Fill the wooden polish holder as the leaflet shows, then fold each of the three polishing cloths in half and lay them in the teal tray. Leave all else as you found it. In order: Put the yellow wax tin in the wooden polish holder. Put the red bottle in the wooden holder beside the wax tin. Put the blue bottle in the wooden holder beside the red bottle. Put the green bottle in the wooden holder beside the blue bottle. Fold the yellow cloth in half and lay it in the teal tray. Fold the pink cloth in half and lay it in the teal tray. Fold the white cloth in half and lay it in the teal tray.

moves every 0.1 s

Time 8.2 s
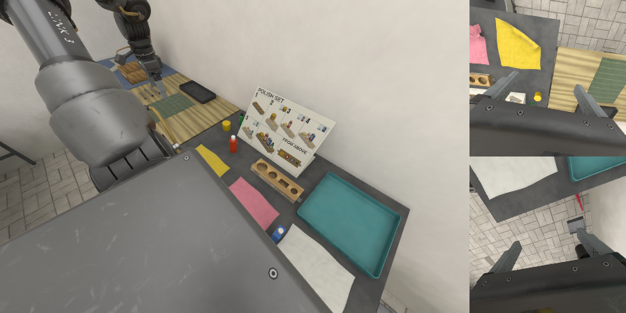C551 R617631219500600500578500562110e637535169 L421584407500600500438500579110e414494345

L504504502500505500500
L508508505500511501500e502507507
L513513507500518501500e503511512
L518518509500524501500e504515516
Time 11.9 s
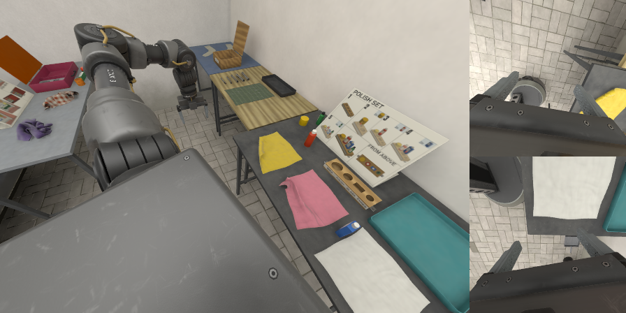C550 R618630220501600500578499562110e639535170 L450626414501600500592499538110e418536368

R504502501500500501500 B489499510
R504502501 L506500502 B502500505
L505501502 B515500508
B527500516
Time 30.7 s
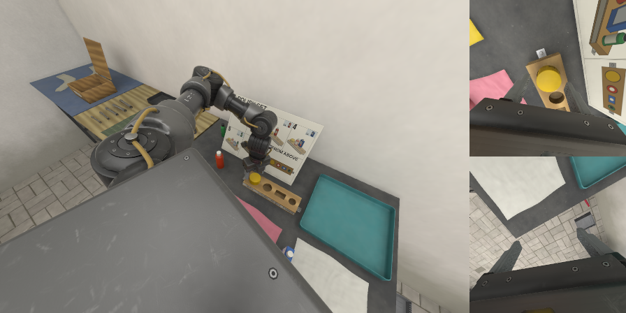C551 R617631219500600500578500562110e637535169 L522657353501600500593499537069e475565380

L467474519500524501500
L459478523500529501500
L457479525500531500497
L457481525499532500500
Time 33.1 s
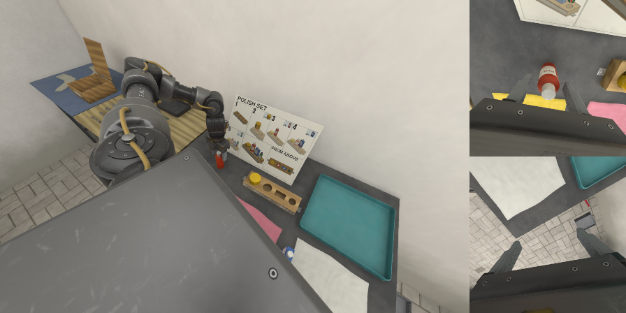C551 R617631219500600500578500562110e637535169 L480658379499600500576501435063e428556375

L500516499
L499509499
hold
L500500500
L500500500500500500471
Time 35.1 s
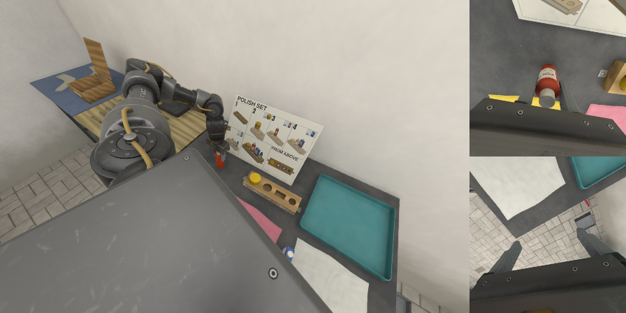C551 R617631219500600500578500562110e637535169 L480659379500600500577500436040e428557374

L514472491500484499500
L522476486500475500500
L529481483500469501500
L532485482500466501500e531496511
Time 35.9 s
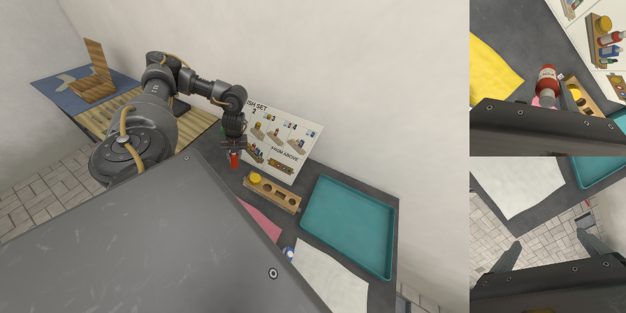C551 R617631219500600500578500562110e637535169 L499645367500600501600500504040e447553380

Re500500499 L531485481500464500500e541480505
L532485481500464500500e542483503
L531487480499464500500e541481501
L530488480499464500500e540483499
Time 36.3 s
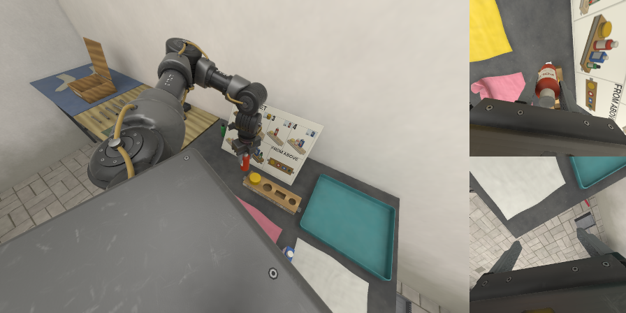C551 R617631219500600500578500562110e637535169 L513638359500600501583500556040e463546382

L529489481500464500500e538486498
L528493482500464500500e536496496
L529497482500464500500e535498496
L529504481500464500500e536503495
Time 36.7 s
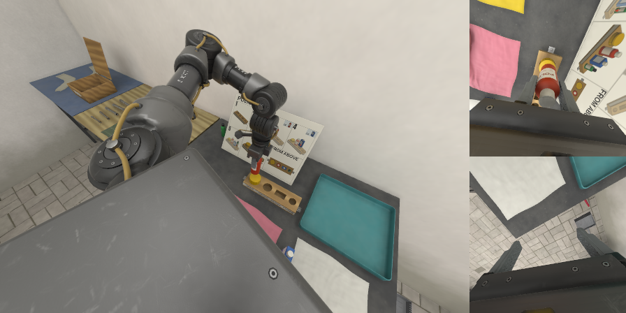C551 R617630219500600500578500562110e637535169 L525635351499600500546500589040e478542381

L530509480500464500500e537506494
L528516481500465500500e535512493
L525520483500466499500e532516491
L519521487500473499500
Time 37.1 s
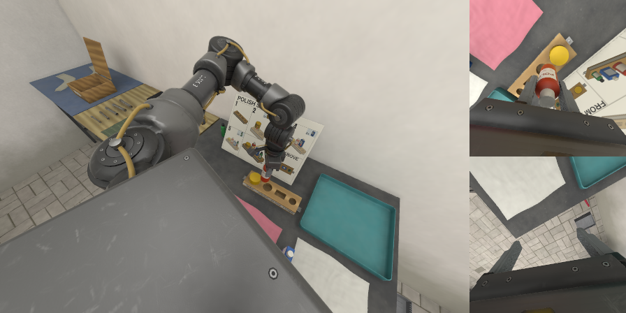C551 R617630219500600500578500562110e637534169 L536640344499600500500500600040e493546377

L512519491500481500500
L506518495500490500500
L503515497
L501510499
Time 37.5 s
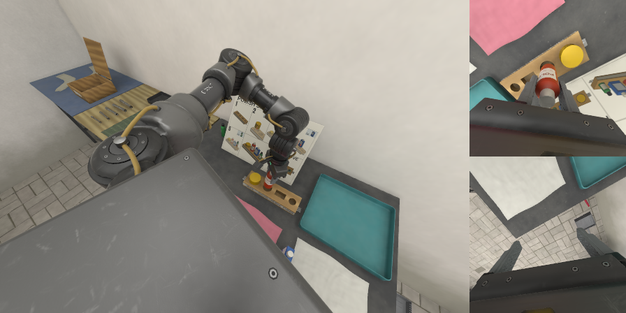C551 R617630219500600500578500562110e637535169 L540648341499600500482500598040e498552376

hold
L500500500500500500500
L500500500
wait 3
L499500500
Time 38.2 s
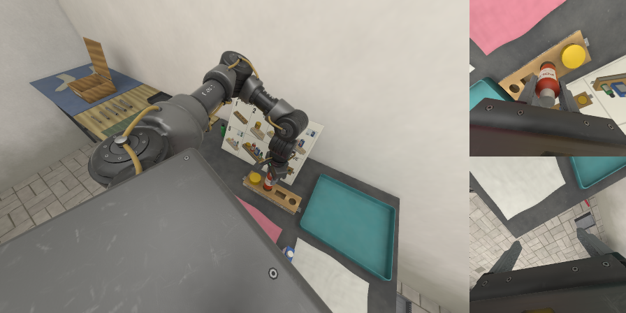C551 R617630219500600500578500562110e637535169 L540650341499600500482500598040e498553375

L499503499
L499505499
L499506499
L500505499
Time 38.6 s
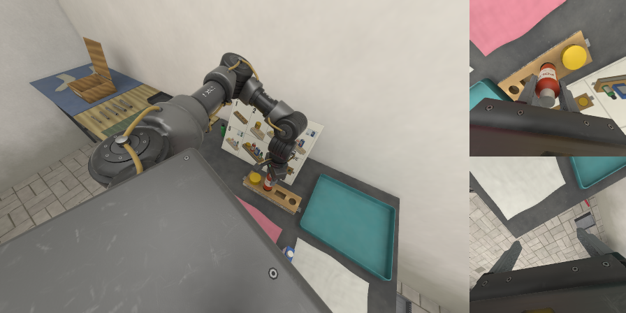C551 R617630219500600500578500562110e637535169 L539651341499600500482500598040e498555375

L500506499
L500506500
L499506500
L499505500
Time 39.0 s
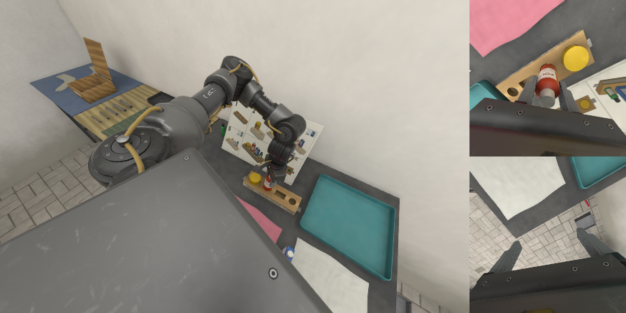C551 R617630219500600500578500562110e637535169 L539654341499600500482500598040e499557375

L500505500
L500505500
L500506499
L500506500
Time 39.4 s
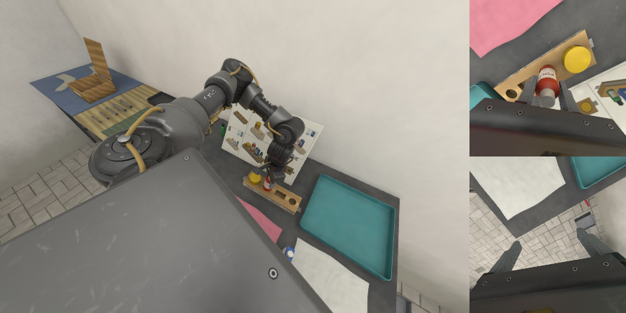C551 R617630219500600500578500562110e637535169 L539656341499600500482500598040e499558375

L500506500
L500505500
L500505499
L500505500
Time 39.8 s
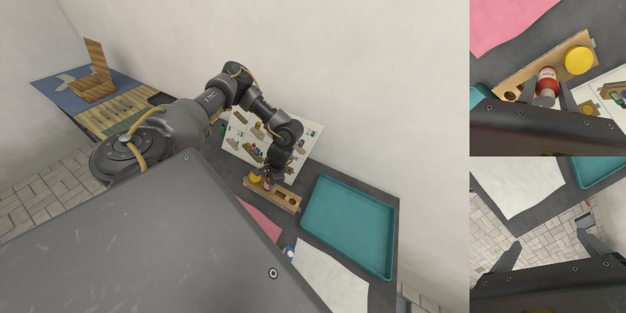C551 R617630219500600500578500562110e637535169 L539658341499600500482500598040e499560375

L500499500
hold
hold
hold
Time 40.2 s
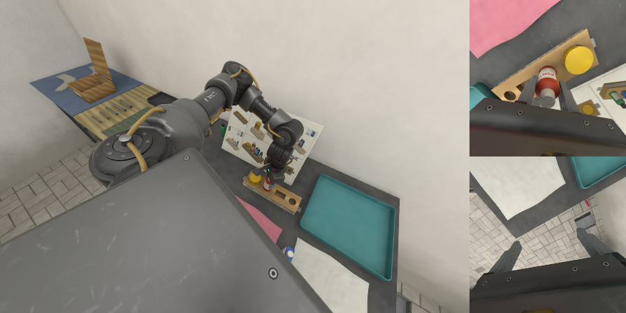C551 R617630219500600500578500562110e637535169 L539658341499600500482500598040e499560375

hold
hold
L500500499500500500515
hold
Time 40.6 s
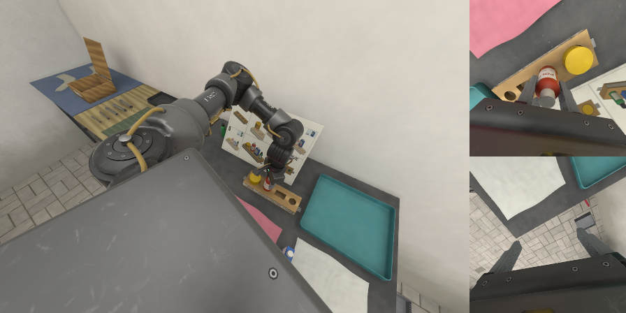C551 R617630219500600500578500562110e637535169 L539658341499600500482500598040e499560375

hold
hold
hold
hold
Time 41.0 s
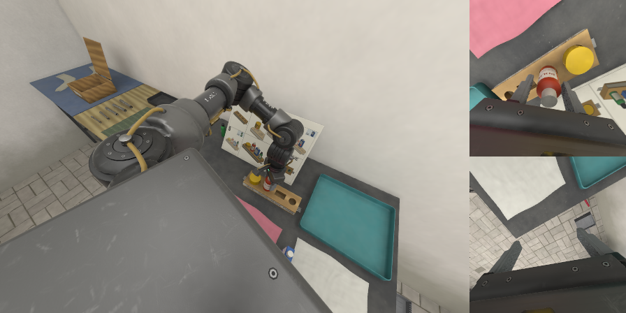C551 R617630219500600500578500562110e637535169 L539658341499600500482500598055e499560375

L500496500
L500487500
L500473500
L499460500
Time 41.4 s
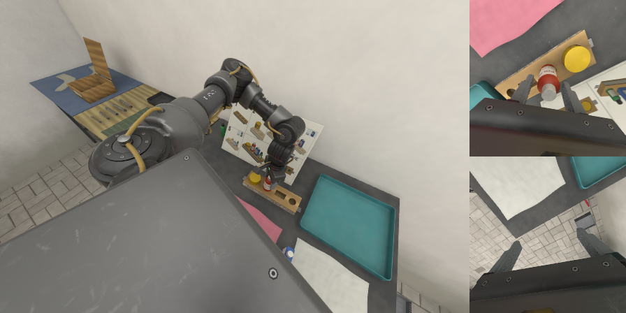C551 R617630219500600500578500562110e637535169 L539653341499600500482500598055e498557375

L500457495500504500500
L501466484500515500500e510468496
L503480473500525500496e523473489
L504492465500533500500e531481485
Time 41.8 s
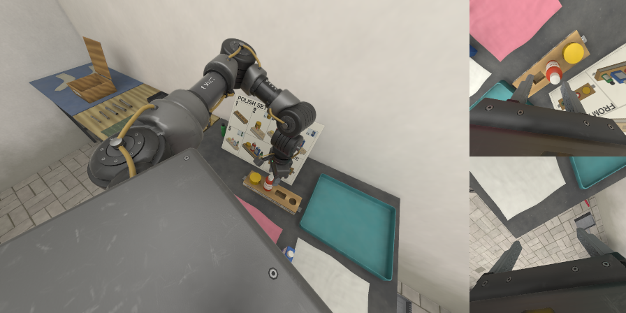C551 R617630219500600500578500562110e637534168 L540639335500600500499500600055e502544374

L504499461500536501494e534496483
L503502460500537500500e534503481
L503503459499538500500e534505479
L504501460499537500500e533502479
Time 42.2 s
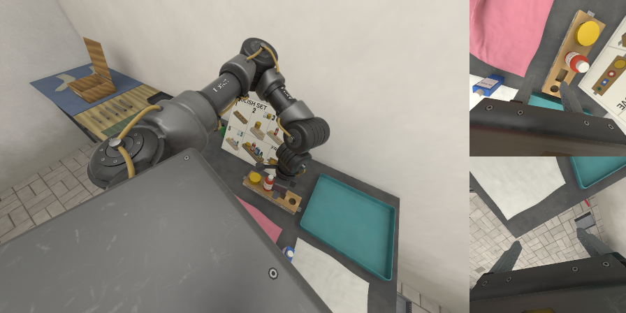C551 R617630219500600500578500562110e637535169 L541640320500600500548500588049e515544367

L503502460500537500497e535503475
L503502460500537500500e535502472
L503502460500537500500
L504501460499537500500
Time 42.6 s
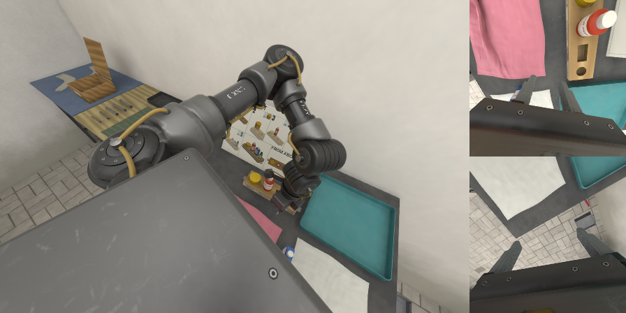C551 R617630219500600500578500562110e637535169 L543640304500600501585500552046e529545356

L503502460499537500500
L503502460500537500500
L504502460500537500500e529503463
L504502459500538500500e529492458
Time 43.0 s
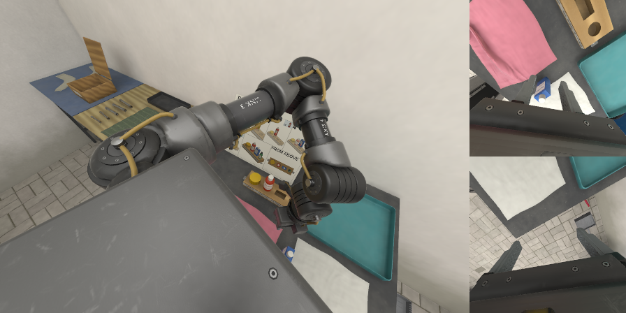C551 R617630219500600500578500562110e637535169 L544641288500600500600500503046e541547342

L504502461500536500500e526489458
L503501464500534500500e522492460
L502501471499528500500
L501501480499521500500
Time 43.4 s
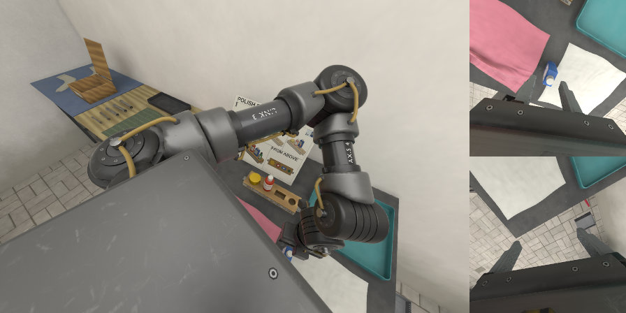C550 R617631219500600500578500562110e637535169 L546643275500600500592501462046e550545327

L501501489499512500500
L500500495500506500500
L500500498
L500500499
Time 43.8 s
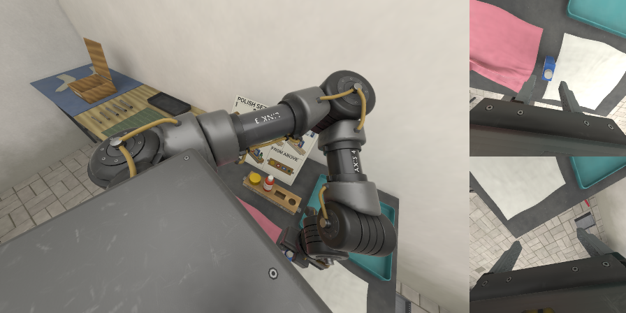C551 R617631219500600500578500562110e637535169 L546643270500600500585500447046e552546323

L500500499
hold
hold
hold
L501507501
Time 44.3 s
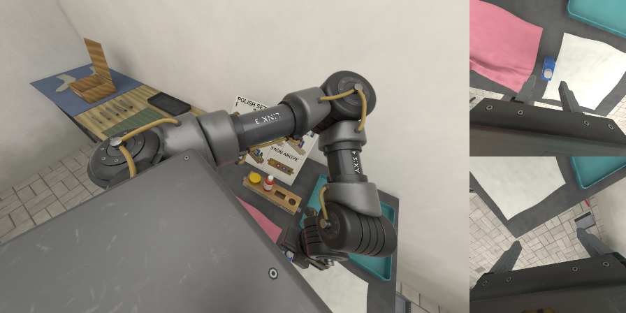C551 R617631219500600500578500562110e637535169 L546643270500600500585500448046e552546323

L501516502500499499500
L501527503
L500532502
L500532501
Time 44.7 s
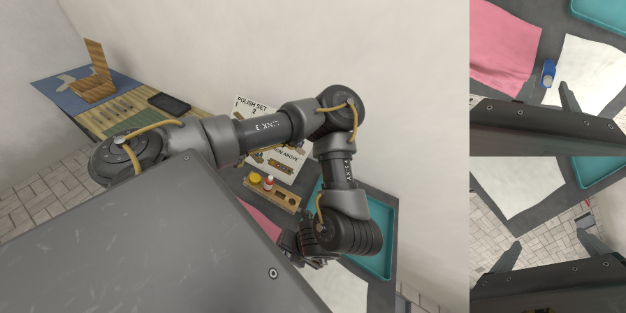C551 R617631219500600500578500562110e637535169 L547652271500600500586500448046e551554324

L500527500
L500521500
L499516500
L500509500
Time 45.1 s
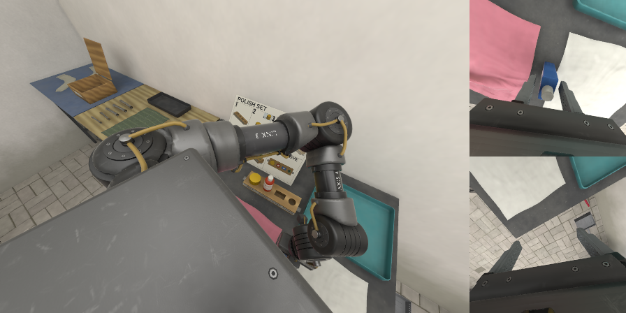C550 R617631219500600500578500562110e637535169 L547662271500600500586500448046e551563324

hold
hold
L500499500500500500473
hold
hold
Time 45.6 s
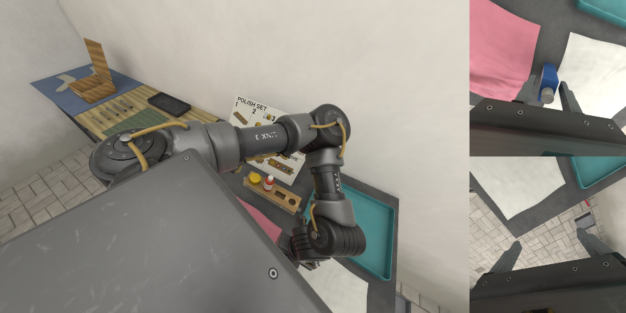C551 R617631219500600500578500562110e637535169 L547662271500600500586500448041e551563324

L499500500
hold
hold
L500500500500500500492
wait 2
L500492500500501500500
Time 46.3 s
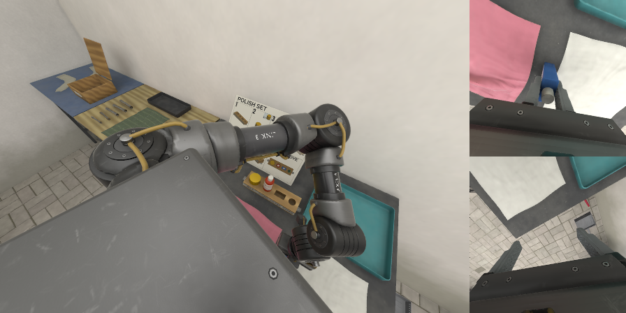C551 R617631219500600500578500562110e637535169 L547662271500600500586500448026e551563324

L500483502500500501500e502482502
L501476511500493501500
L502476522500484500500
L504481536500474500500
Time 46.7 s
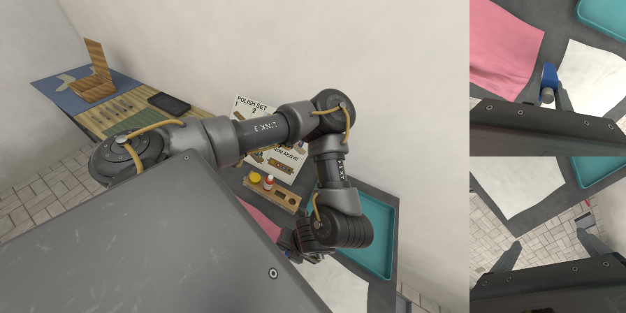C550 R617631219500600500578500562110e637535169 L547655274500600500588500453026e549555328

L504488546500468500500
L505493550500465500500
L505494550500465500500
L506493550500465500500e469489539
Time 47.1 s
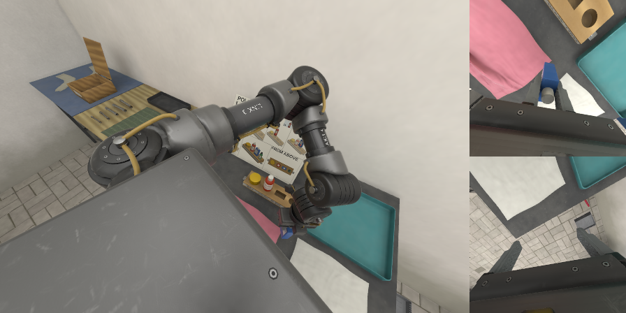C551 R617631219500600500578500562110e637535168 L549650291500600500600500495026e539551345

Re500499500 L506492550500464500500e468488536
L506493550501464500500
L505493550500465500500
L505493550500465500500
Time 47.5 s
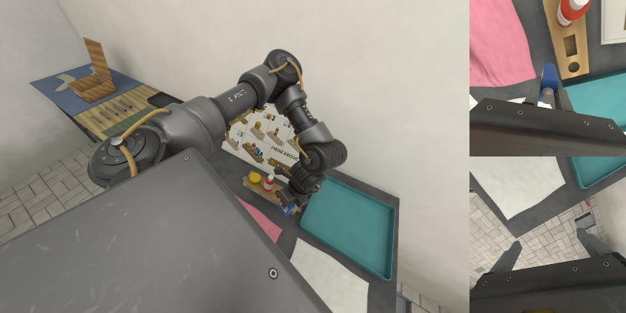C551 R617631219500600500578500562110e637535169 L551647314500600500587500549026e525547359

L505494547500466500500
L504498540501471500500
L504503529501477500500
L502509516500487500500e492505506
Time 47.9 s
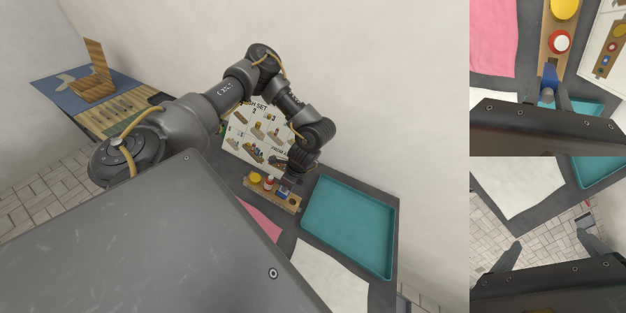C551 R617630219500600500578500562110e637535169 L553646330500600500560500580026e516547367

L501512508e498506501
L500509503
L500504500
L500500500
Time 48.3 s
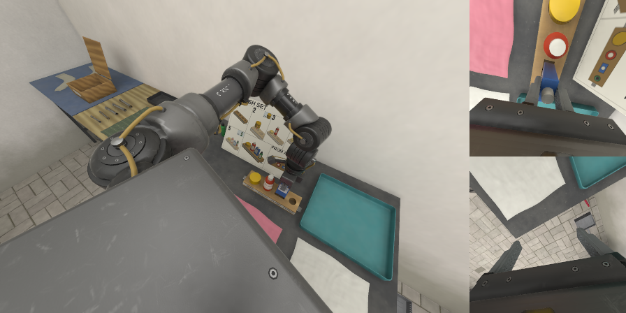C551 R617630219500600500578500562110e636534169 L553649332500600500557500582026e515548367

hold
hold
hold
L500501500
L499503500
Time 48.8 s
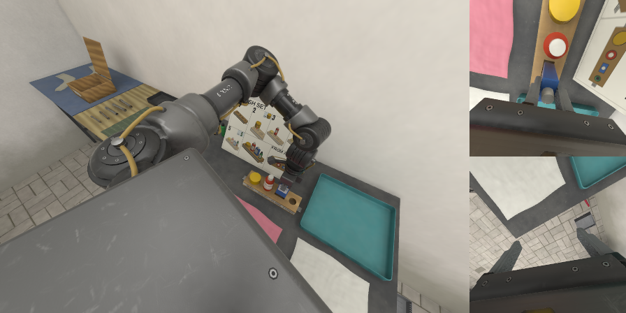C551 R617630219500600500578500562110e637534169 L553650332500600500557500582026e515548367

L499505500500499500500
L499506500
L500506500
L500506500
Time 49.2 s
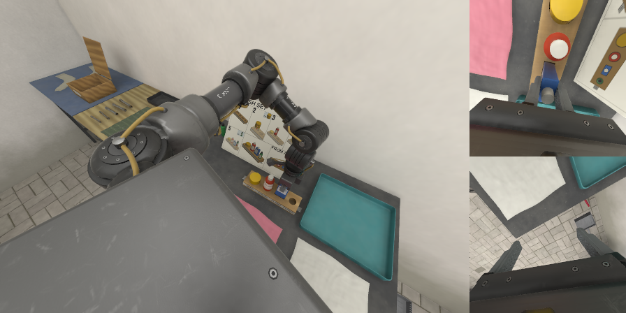C551 R617630219500600500578500562110e637534169 L553652332500600500556500583026e515550367

L500506500
L499506500
L499505500
L500505500
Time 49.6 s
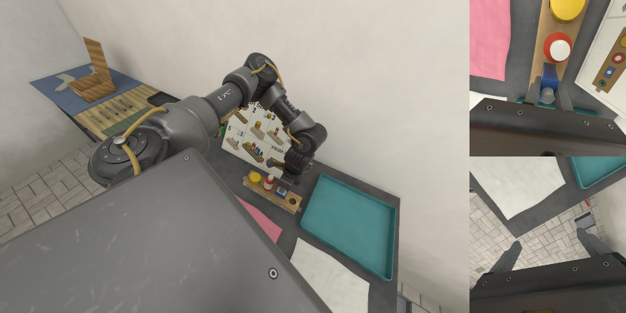C551 R617630219500600500578500562110e637534169 L553654332500600500556500583026e515552367

L500505500
L500506499
L500506499
L500506500
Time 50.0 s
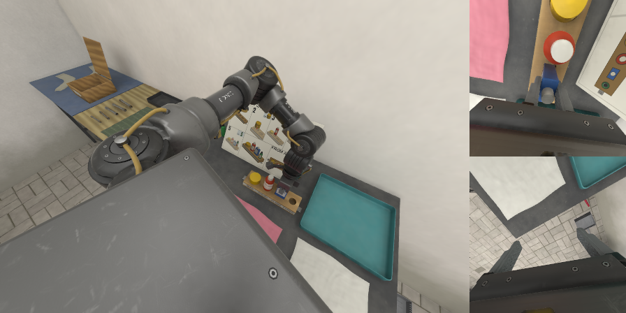C551 R617630219500600500578500562110e637534169 L553657332500600500556500583026e515554367

L500506500
L500506500
L500499500
hold
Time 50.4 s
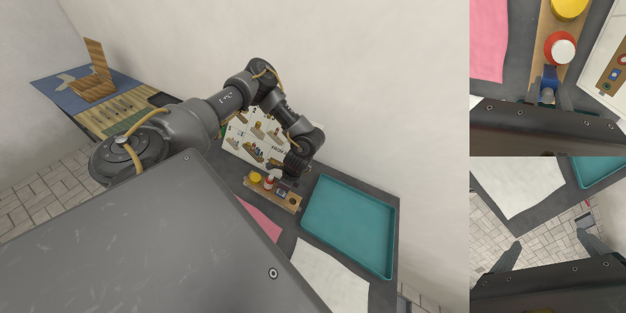C550 R617630219500600500578500562110e637534169 L553658332500600500556500583026e516555367

hold
L500500500
hold
hold
